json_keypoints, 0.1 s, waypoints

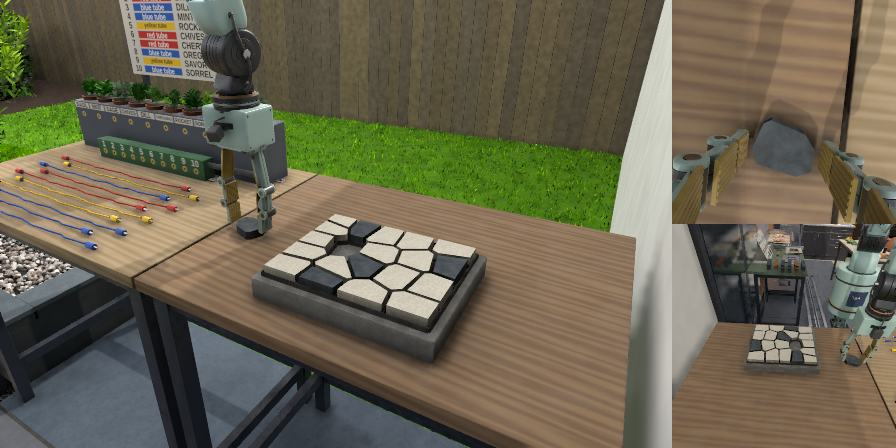R 660 -175 39, 0 0 -100, 6 100 0, 82. Camera -16 -826 472, 76 48 -44, 53 -85 -2
{"arm": {"points": [660.8, -174.7, 159.4, 657.5, -225.5, 39.4, 663.3, -124.1, 39.4]}}

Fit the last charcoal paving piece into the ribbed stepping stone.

{"arm": {"points": [660.8, -174.8, 159.8, 658.3, -214.1, 39.9, 662.8, -135.7, 39.8]}}
